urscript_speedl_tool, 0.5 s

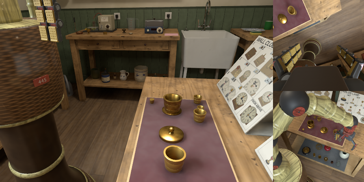R -191 63 282, 0 100 0, -48 0 -87, 132. Camera 1223, -1 44 90, 100 2 0

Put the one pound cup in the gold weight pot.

speedl(in_tool([0.028, -0.029, 0.031, 0.00, 0.00, 0.00]), a=5)
rq_move(77)
